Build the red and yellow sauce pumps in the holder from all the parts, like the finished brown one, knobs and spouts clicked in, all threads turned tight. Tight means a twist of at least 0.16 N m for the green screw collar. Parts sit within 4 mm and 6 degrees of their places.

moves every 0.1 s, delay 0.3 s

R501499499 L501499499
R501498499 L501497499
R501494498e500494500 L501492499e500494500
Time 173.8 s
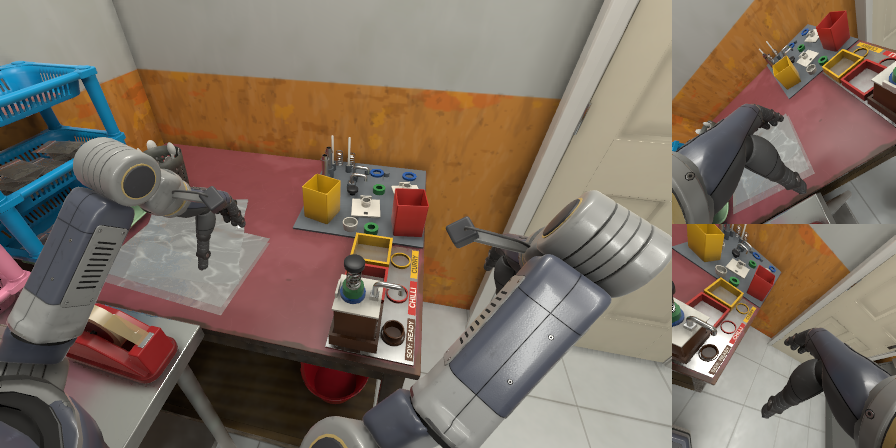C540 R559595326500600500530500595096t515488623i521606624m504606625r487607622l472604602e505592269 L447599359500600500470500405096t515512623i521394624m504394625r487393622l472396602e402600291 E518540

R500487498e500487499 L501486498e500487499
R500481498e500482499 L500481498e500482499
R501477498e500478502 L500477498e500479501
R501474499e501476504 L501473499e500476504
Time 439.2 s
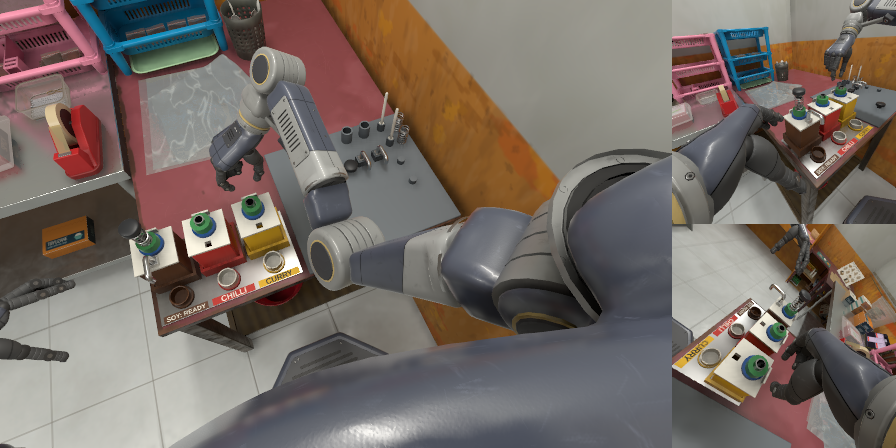C564 R455639345499600499410499456022t515521624i515573625m506543574r490540566l479539559e505609293 L384640273555579526508526404096t515512623i521394624m504394625r487393622l472396602e426622210 E478564

R541513528500509499500t499494501i499506501m500500502r500500502l500500502e510498514
R541512529500509500500l500500501
R541512529501509500500i499506501
R541513529501509500500
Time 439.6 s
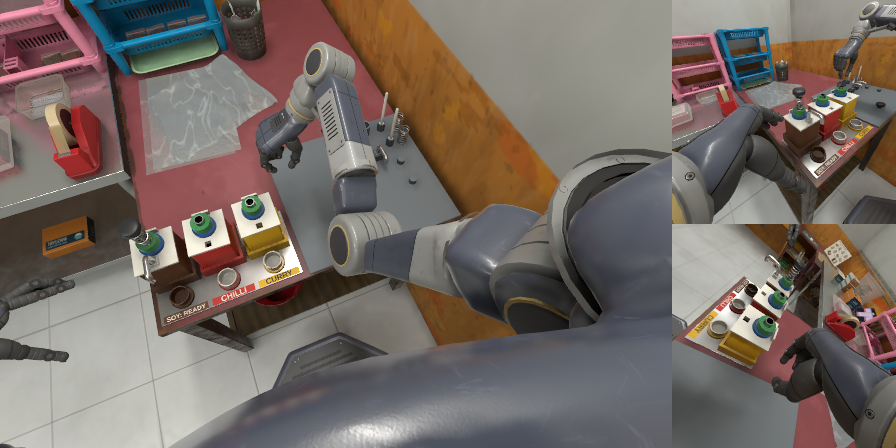C564 R473645358499600500405499470012t515527624i516567625m506543573r490540565l479539558e512611298 L384640273555579526508526404096t515512623i521394624m504394625r487393622l472396602e426622210 E478564

R540513528500509500500
R540512528500509499500
R541512528501509499500
R539512528501509500500
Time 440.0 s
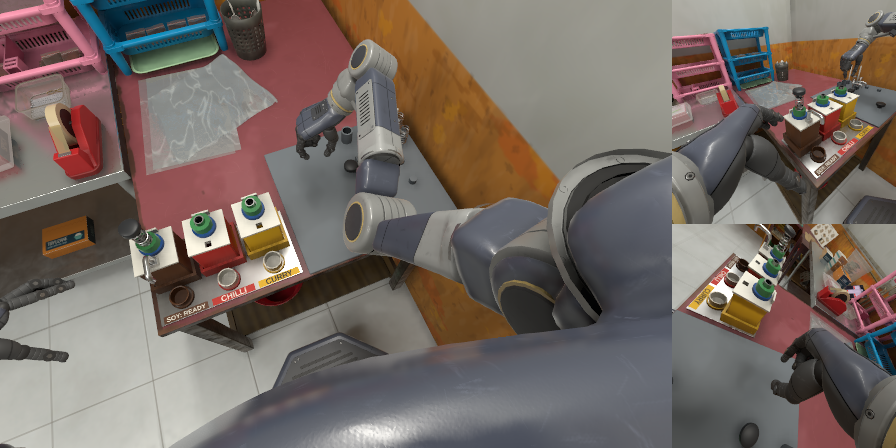C564 R491651371499600500401499483019t515523624i515571625m506543574r490540566l479539560e518609305 L384640273555579526508526404096t515512623i521394624m504394625r487393622l472396602e425622210 E478564

R534514524501508500500
R527516518501506499500
R516517510500504499500
R508517504
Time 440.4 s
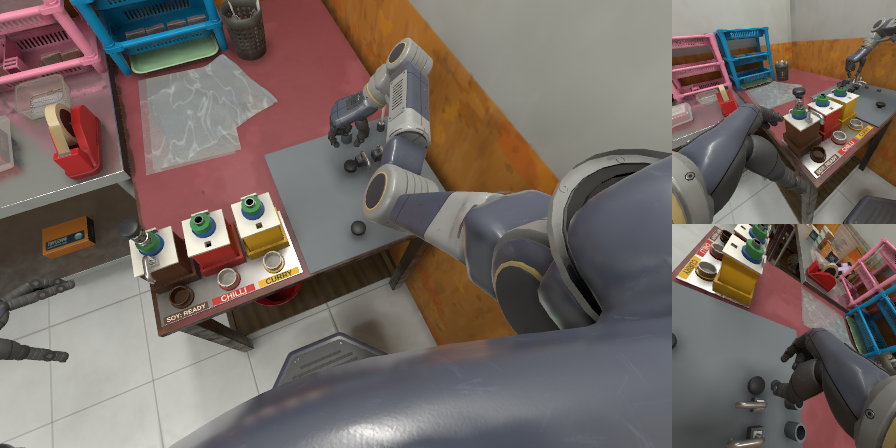C564 R508657384500600500400500497019t515522624i515571625m506543574r490540566l479539560e526605314 L384640273555579526508526404096t515512623i521394624m504394625r487393622l472396602e425622210 E478564

R503511501
R501504500501500500500
hold
hold
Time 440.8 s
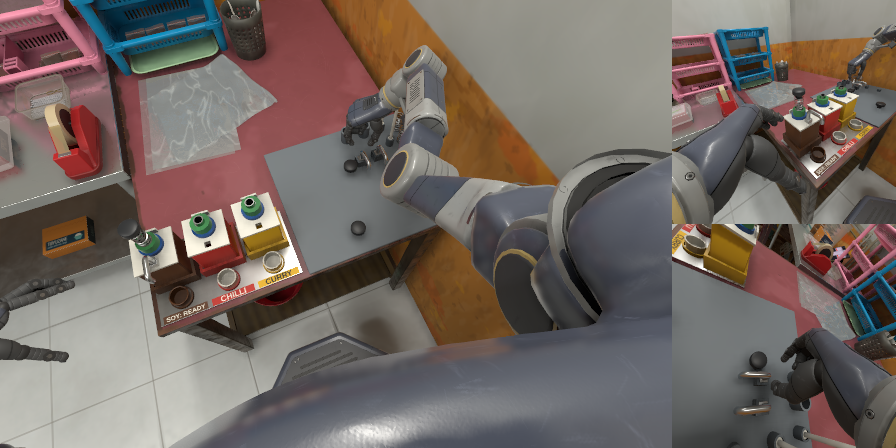C564 R516665390500600499400500504019t515522624i515571625m506543574r490540566l479539560e532602319 L384640273555579526508526404096t515512623i521394624m504394625r487393622l472396602e425622210 E478564

hold
hold
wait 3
R500499499
hold
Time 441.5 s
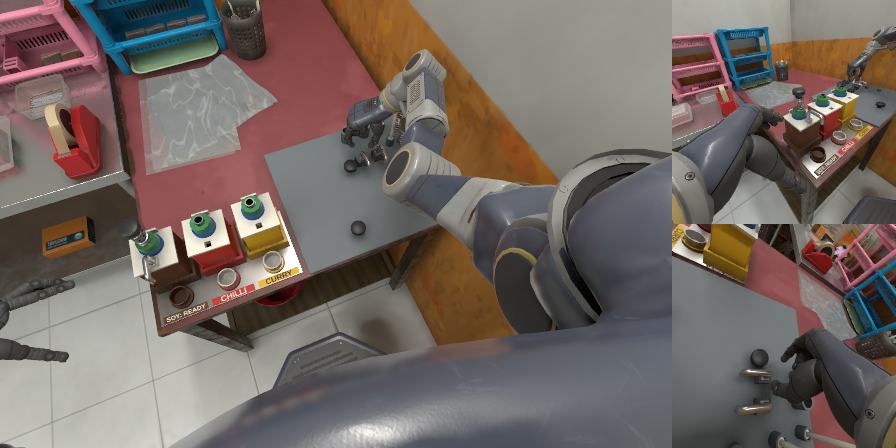C564 R516666390500600500400500504019t515522624i515571625m506543574r490540566l479539560e532602319 L384640273555579526508526404096t515512623i521394624m504394625r487393622l472396602e425622210 E478564

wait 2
R502509498t501505500i500495500
R502518497
R502520498
R501517499t500504500i500495500
R501511499t500504500i500495500
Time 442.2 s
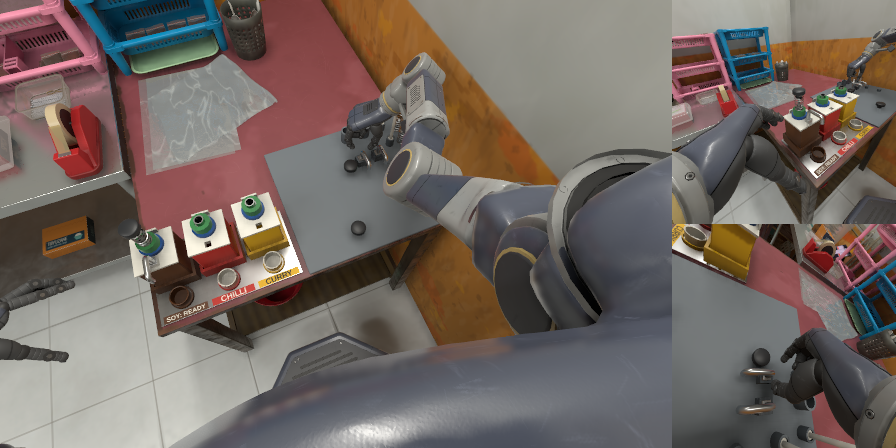C564 R516669390501600500400501504016t515524624i515569625m506543574r490540566l479539560e533602319 L384640273555579526508526404096t515512623i521394624m504394625r487393622l472396602e425622210 E478564

R500505499i500495500
Rt499503500i500495500
Rt499503500i500495500
R501499499t500504500i501495500
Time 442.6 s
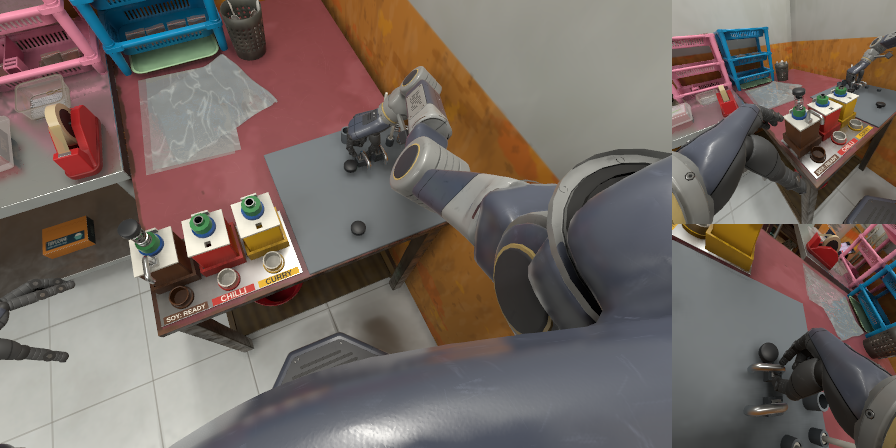C564 R516675390500600500400500503008t515530624i515563626m506543574r490540566l479539560e535601321 L384640273555579526508526404096t515512623i521394624m504394625r487393622l472396602e425622210 E478564

Rt501504500i501494500
Rt501504500i501495500
Rt500501500i500497500
Rt500505499i500495498m500500499r500500499
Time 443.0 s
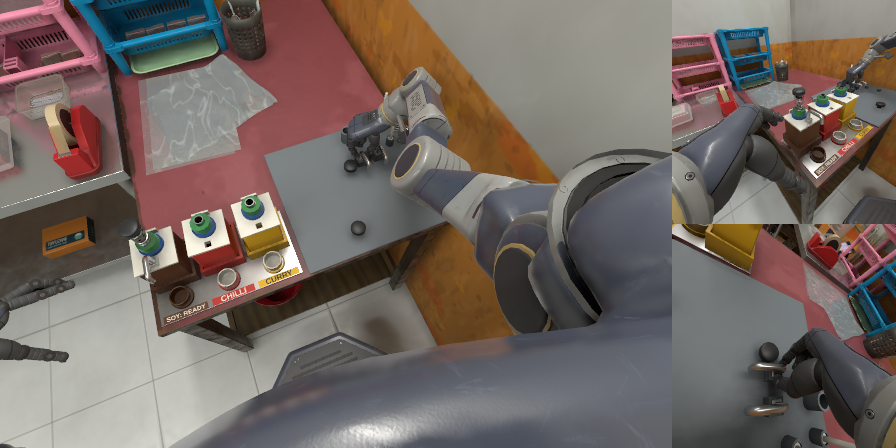C564 R516675390501600500400500503002t515533624i516557626m506543574r490540566l479539560e536601321 L384640273555579526508526404096t515512623i521394624m504394625r487393622l472396602e425622210 E478564

Rt501509497i502491496m500500497r500500497l501500497
Rt501512496i502489495
Rm500500497r500500497
R500495498t501512497i502488496m500500497r500500497l501500497
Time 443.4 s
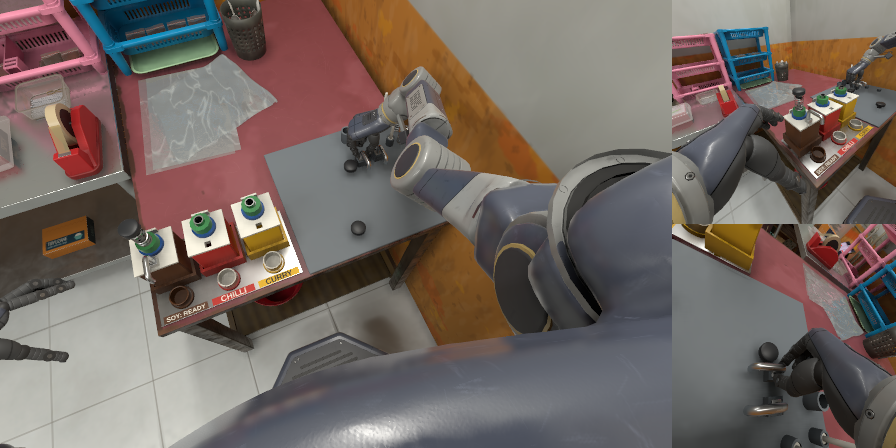C564 R516675390500600500400500503001t515533625i516556626m506543574r490540566l479539559e536601321 L384640273555579526508526404096t515512623i521394624m504394625r487393622l472396602e425622210 E478564

R500489498i502488496m500500497
R501484499m500500497r500500497
R500480499m500500497r500500497l500500498
R497476496e487503494
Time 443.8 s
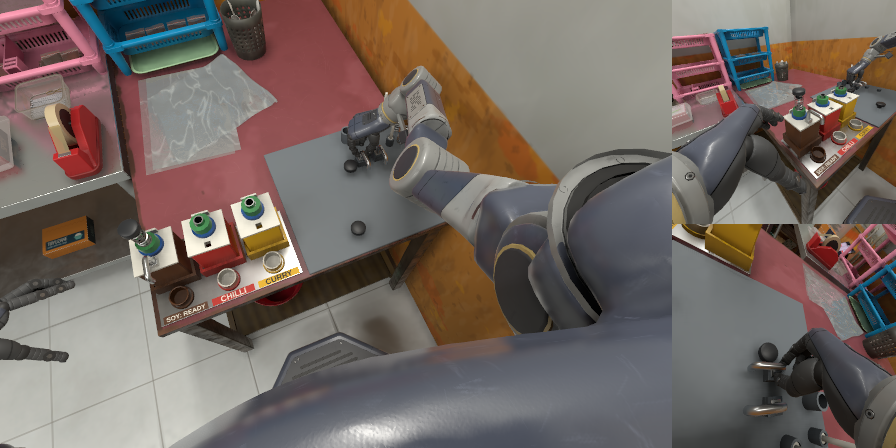C564 R516674390501600500400501503000t515535624i517556626m506544570r490540562l479539556e535601320 L384640273555579526508526404096t515512623i521394624m504394625r487393622l472396602e425622210 E478564

R492474492m500500497r500501497l500501498
R482476484
R473478476500501500500
R468480470m500501498r500501499l500501499
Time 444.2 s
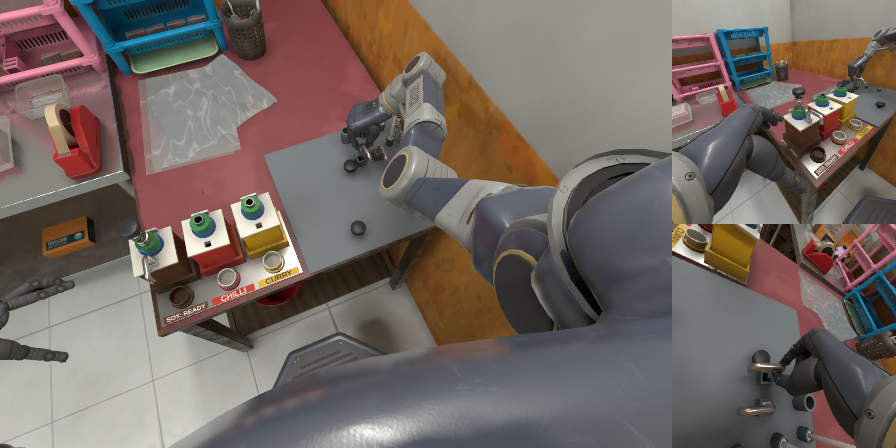C564 R515665389500600500400500504000t515535625i516555626m506544566r490540559l479539553e531603318 L384639273555579526508526404096t515512623i521394624m504394625r487393622l472396602e425622210 E478564

R464480468
R463480468
R464480468t502511496r499501499l500501499
R464481467499500499500
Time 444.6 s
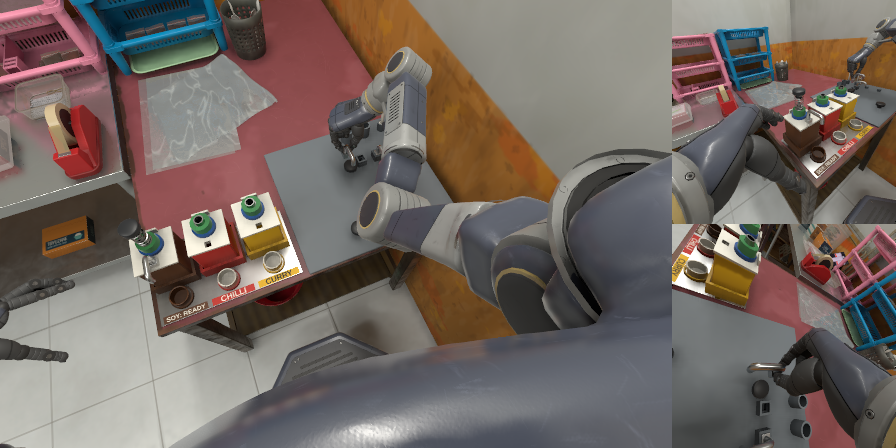C564 R501654376501600501400501505000t515535625i516555626m506545564r490541557l479541552e520611304 L384639273555579526508526404096t515512623i521394624m504394625r487393622l472396602e425622210 E478564

R464481467e488505476
R464480468500500500500e488503478
R464480468
R464480468
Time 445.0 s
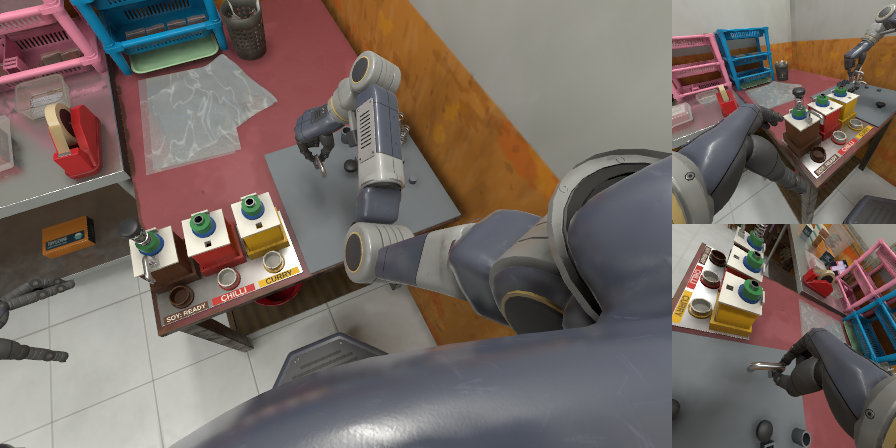C564 R486646364502600501400502505000t515535624i516555626m506545563r490542556l478542551e517615294 L384640273555579526508526404096t515512623i521394624m504394625r487393622l472396602e425622210 E478564

R464480468500500500500
R464481468
R464482467
R463488467500501500500
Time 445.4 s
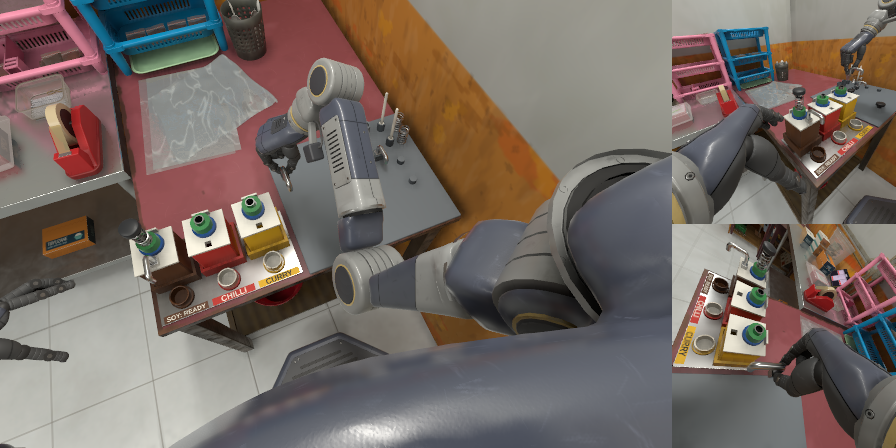C564 R469638350502600501400502505000t515535624i516555626m506545563r490542556l478542551e513617285 L384640273555579526508526404096t515512623i521394624m504394625r487393622l472396602e425622210 E478564

R462497467e492499484
R462506466e494500483
R463512467500500500500
R466516469
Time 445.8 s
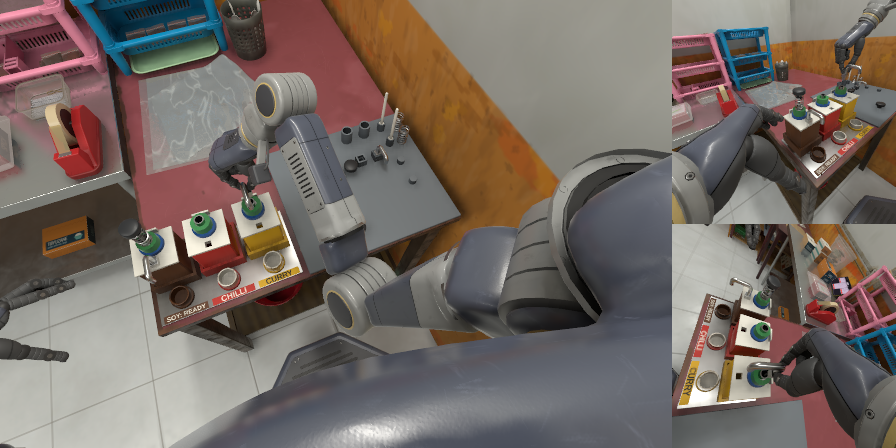C564 R452632335502600502400502506000t515535624i516555626m506545563r490542556l478542551e510617279 L384640273555579526508526404096t515512623i521394624m504394625r487393622l472396602e426622210 E478564

R470517472500500500500
R480518480
R489517489
R496511495
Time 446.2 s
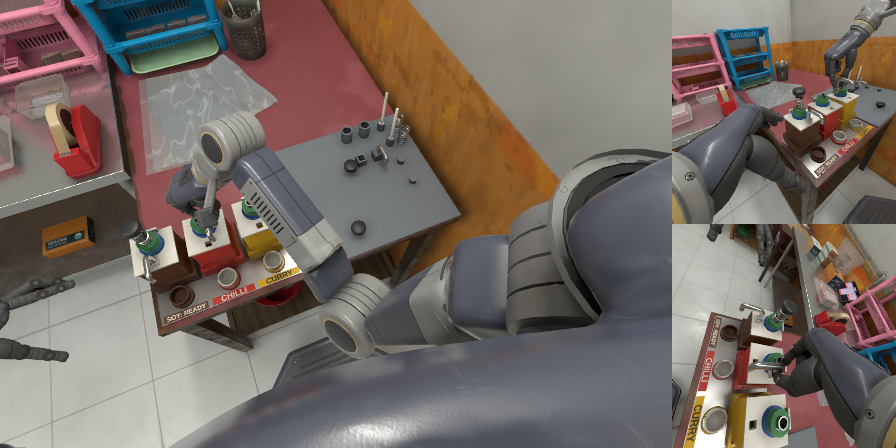C564 R436638321503600502400503506000t515535624i516555626m506545563r490542556l478542551e509617272 L384640273555579526508526404096t515512623i521394624m504394625r487393622l472396602e426622211 E478564

R500503498
hold
R501499499
hold
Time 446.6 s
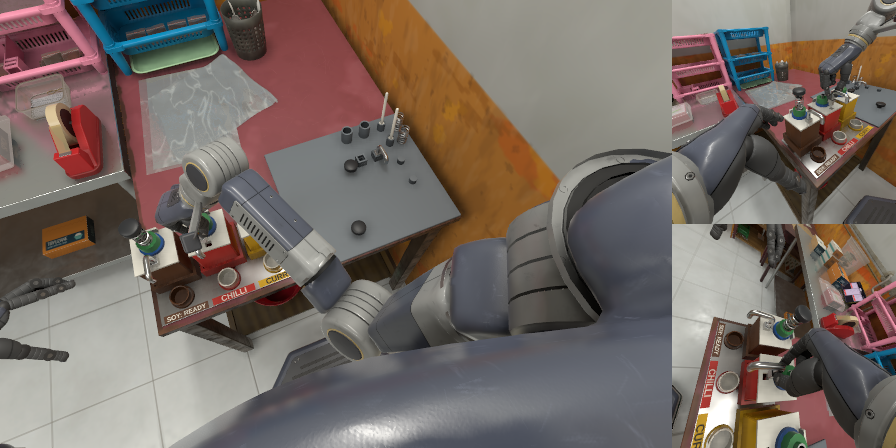C564 R431644316503600502400503506000t515535624i516555626m506545563r490542556l478542551e510618270 L384640273555579526508526404096t515512623i521394624m504394625r487393622l472396602e426622211 E478564

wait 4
R502499500
hold
hold
hold
R504503499500501500500
R505506499
R504506499
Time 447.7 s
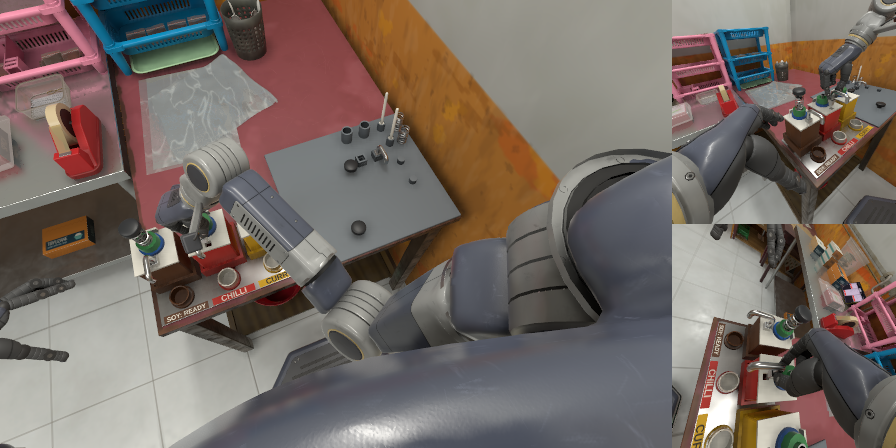C564 R431644316503600502400503506000t515535624i516555626m506545563r490542556l478542551e510618270 L384640273555579526508526404096t515512623i521394624m504394625r487393622l472396602e426622211 E478564

R502503499
R501503499
R501504499
R501503500
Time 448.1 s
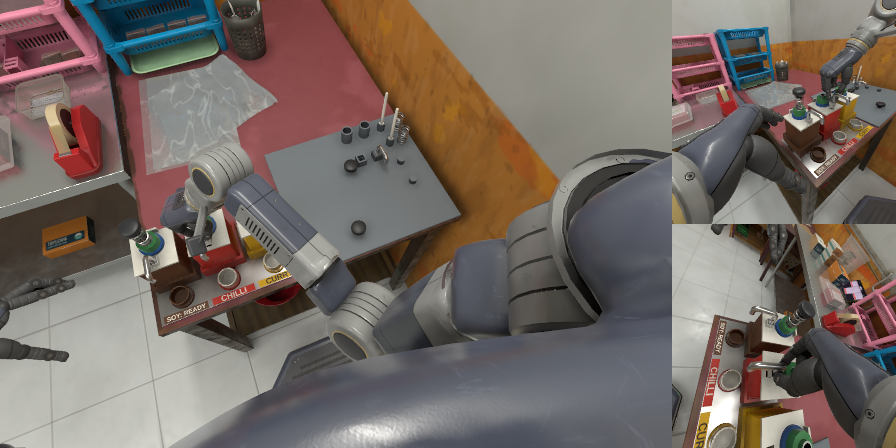C564 R432646316503600502400503507000t515535624i516555626m506545563r490542556l478542551e512619269 L384640273555579526508526404096t515512623i521394624m504394625r487393622l472396602e426622211 E478564

R501503500
R502504500498500501500
R504504501497500502500
R504504501498501502500
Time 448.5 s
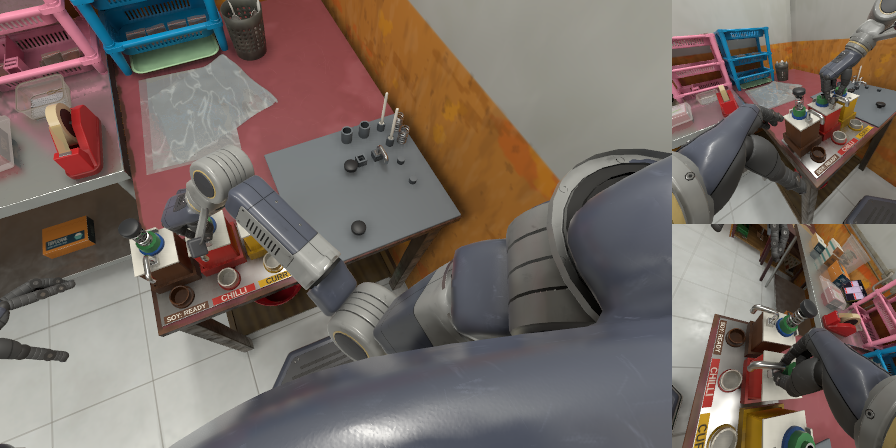C564 R432647316503600502400503507000t515535624i516555626m506545563r490542556l478542551e512619269 L384640273555579526508526404096t515512623i521394624m504394625r487393622l472396602e426622211 E478564

hold
hold
R503500500
R503497500
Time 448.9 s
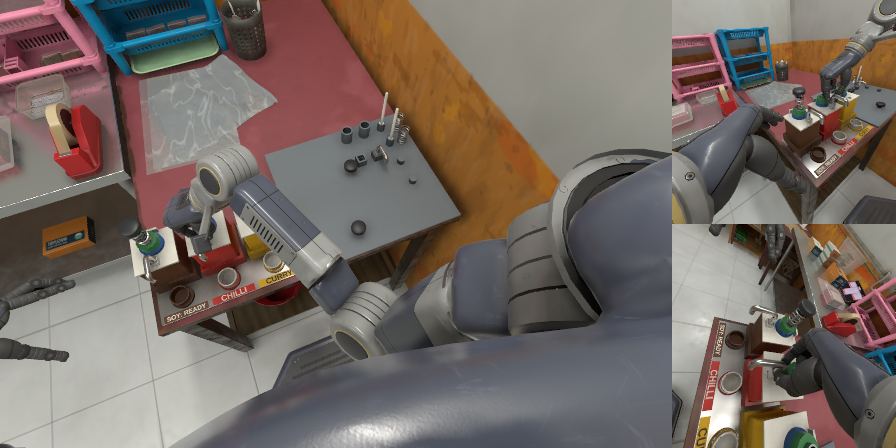C564 R432648317500600499400500508000t515536624i516556626m506545563r490542556l478542551e512619269 L384640274555579526508526404096t515512623i521394624m504394625r487393622l472396602e426622211 E478564

R503494500499500500500
R502491501498500502500t500507498i501491497r500501499
R502491501497500502500t500504499i501494498r500501501l500500501
R502492500498500502500m500500502r500500502l501499502
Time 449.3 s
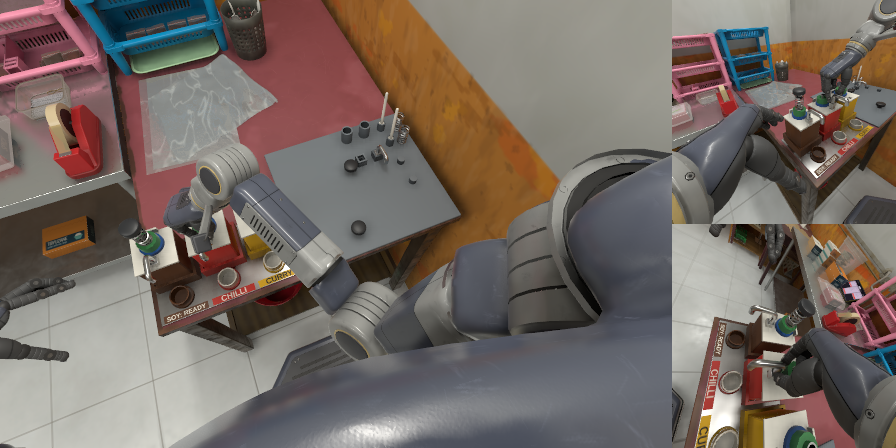C564 R432647317501600498400501508000t515536624i516555626m506545563r490542556l478542551e513619269 L384640274555579526508526404096t515512623i521394624m504394625r487393622l472396602e426622211 E478564

hold
R501497499499500501500m500499503r500499502l501499502
hold
hold
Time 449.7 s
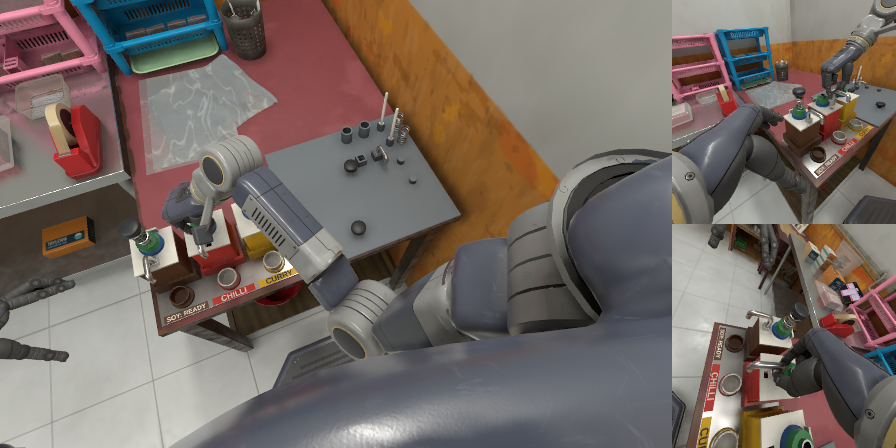C564 R432644317498600495400498508001t515534624i516555626m506545564r490542557l478541552e512619270 L384640273555579526508526404096t515512623i521394624m504394625r487393622l472396602e426622211 E478564

hold
R501504499
R500509498500501500500
R500509498
